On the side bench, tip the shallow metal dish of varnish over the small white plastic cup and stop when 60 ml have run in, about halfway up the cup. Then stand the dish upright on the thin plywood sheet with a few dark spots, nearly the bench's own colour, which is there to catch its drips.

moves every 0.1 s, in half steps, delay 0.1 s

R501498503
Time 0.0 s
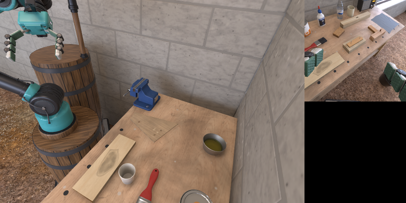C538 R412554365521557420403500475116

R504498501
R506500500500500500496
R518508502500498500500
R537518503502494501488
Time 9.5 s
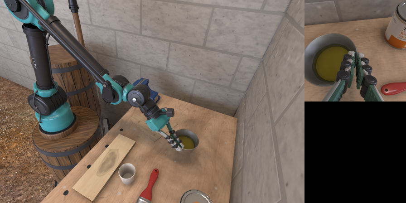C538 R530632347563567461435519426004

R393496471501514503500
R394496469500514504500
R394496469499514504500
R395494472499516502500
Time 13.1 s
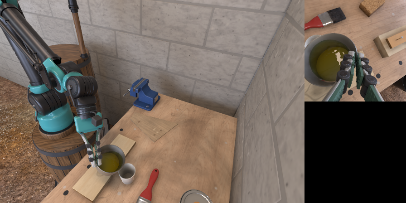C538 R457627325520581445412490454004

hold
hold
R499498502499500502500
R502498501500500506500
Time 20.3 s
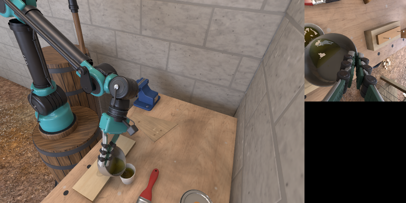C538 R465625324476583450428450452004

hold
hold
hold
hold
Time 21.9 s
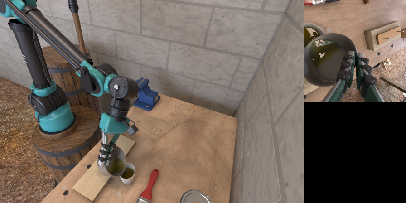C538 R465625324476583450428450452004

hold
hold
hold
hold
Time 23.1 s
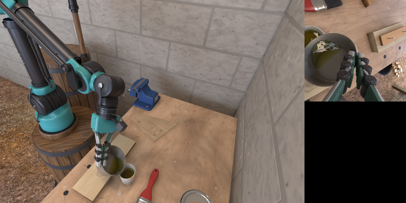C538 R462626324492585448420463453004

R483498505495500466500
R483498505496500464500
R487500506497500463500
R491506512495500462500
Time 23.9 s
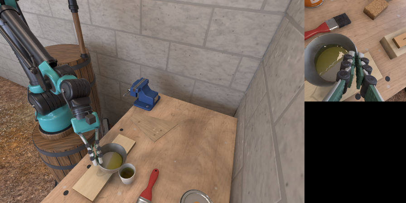C538 R458629328534575443412505453004

R529522549499488478500
R541516558500482487500
R550512567502476494500
R554510573503474499500
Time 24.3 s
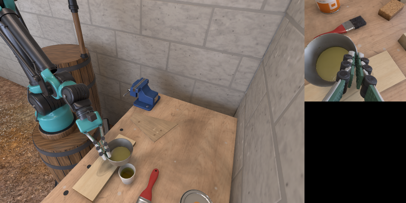C538 R465635340551567446418518445004

R558508575503472499500
R560508575501472498500
R561510576500472500500
R561510578502472501500
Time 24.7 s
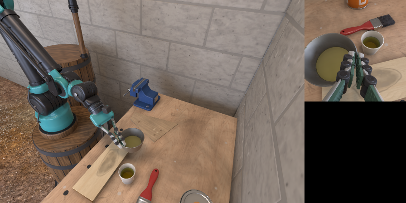C538 R475637353560566455429519433004

R561510576502472501500
R563510577502472501500
R565510579502472501500
R563510579502472501500
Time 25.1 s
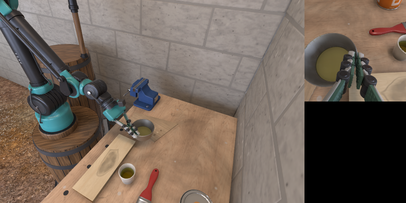C538 R488639369567566467443519420004

R560514575502474501500
R551524564502480501500
R540532553502484501500
R525536537
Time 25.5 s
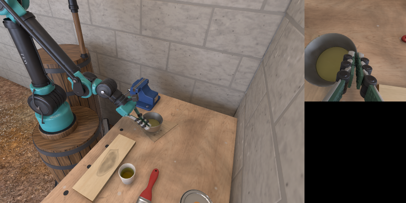C538 R501643384572566479457519412004

R513536522
R505526510
R502514505
R499506502
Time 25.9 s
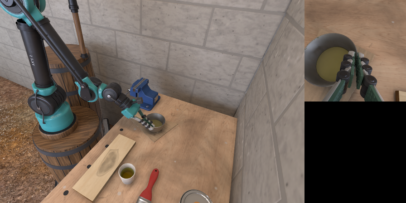C538 R505651390573566482460519410004

hold
hold
hold
R499498502500498500526
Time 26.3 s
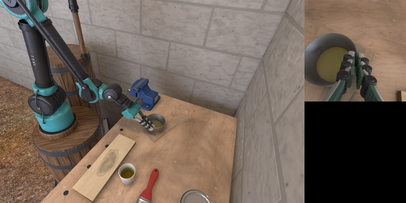C538 R505652390572567482460519410004

hold
R498498499
hold
hold
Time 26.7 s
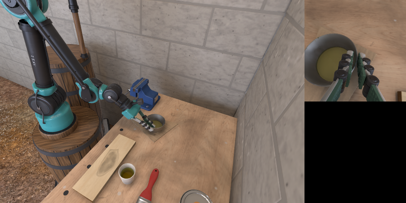C538 R505652390572567483461519410015

hold
R497496501
R495494502
R485484505
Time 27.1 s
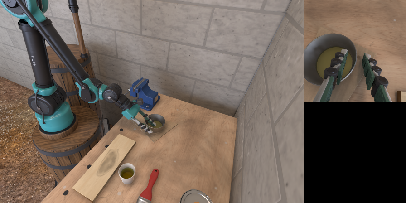C538 R505652390572567483461519410032

R472472507
R460460509500500500505
R456448509
R455436511501500498515
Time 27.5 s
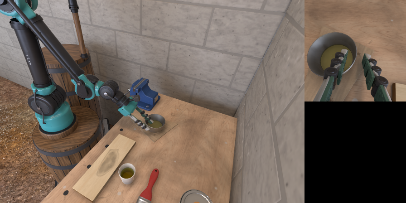C538 R500647391572567483461519410032

R455424511
R455420511499500497515
R458424510
R469440508499500497505
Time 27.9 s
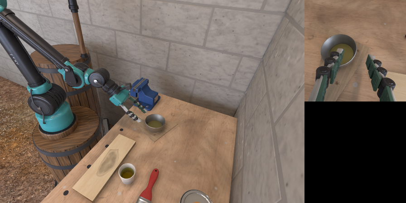C538 R490632393572567483461519410053

R483462506
R494482504
hold
R500498500
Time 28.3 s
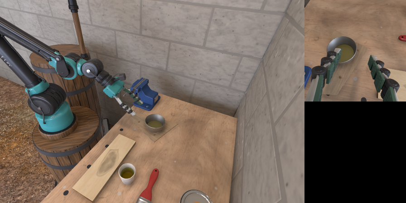C538 R486623395572567483461519410058

hold
hold
hold
hold
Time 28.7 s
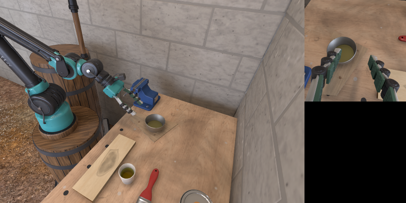C538 R486623395573566483461519410058

hold
hold
hold
hold
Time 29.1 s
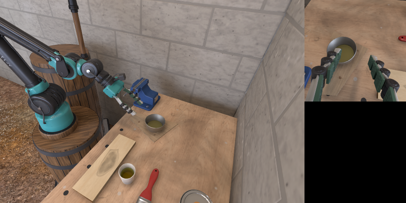C538 R486623395573566483461519410058

hold
hold
hold
hold
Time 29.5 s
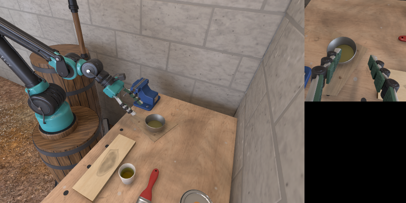C538 R486623395573566483461519410058

hold
hold
hold
hold
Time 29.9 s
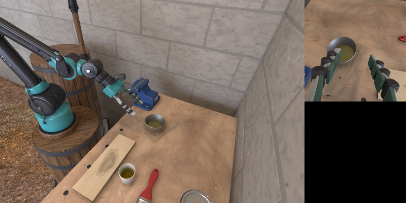C538 R486623395573566483461519410058

done
